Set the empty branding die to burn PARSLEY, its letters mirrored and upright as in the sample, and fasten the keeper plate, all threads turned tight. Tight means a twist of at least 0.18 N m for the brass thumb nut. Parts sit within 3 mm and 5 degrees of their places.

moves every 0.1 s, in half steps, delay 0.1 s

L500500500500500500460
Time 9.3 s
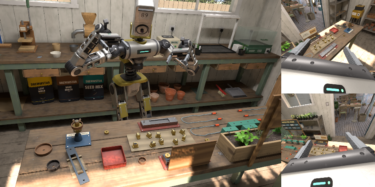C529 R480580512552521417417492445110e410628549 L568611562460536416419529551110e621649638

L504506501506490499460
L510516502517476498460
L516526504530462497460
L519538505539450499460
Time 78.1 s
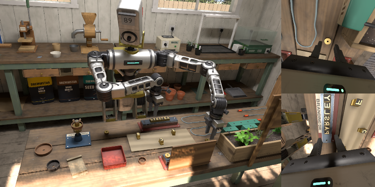C529 R531672505501600499555499417040e467628482 L616687479500600500528500404040e617612549

R380482460501436502500
R378492459501436502500
R378500459501436502500
R378510459502436500500
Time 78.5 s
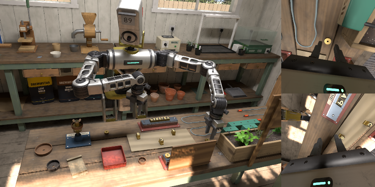C529 R505668496500600500588500452040e440622476 L616687479500600500528500404040e617612549

R380520460500436500500
R382532460500438502500
R392544463500442502500
R420560473500456502500
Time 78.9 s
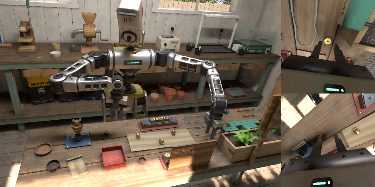C529 R479674487500600500600500497040e410623484 L616687479500600500528500404040e617612549

R448566484500472502500
R475552492500486500500
R493534496
R499518498
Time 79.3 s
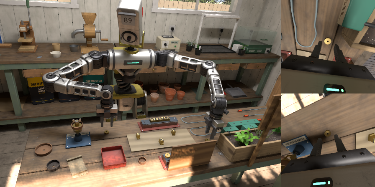C529 R470686484500600500599500516040e398626492 L616687479500600500528500404040e617612549

R500508500
hold
hold
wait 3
R500522502500500500494 L498522501500500500494
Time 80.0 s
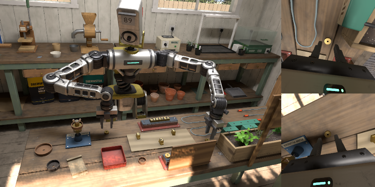C529 R470688483500600500599500516040e398627492 L616687479500600500528500404040e617612549

R500544502 L498544501
R500548502 L500548500
R500538500 L500538500
R500522500 L498520500
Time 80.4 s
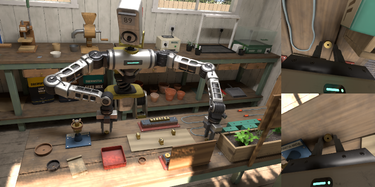C529 R469696484500600500599500516034e398630493 L616696479500600500528500404034e616615547

L498506500
L500500500
R500500502500500500466 L500500500500500500466
hold
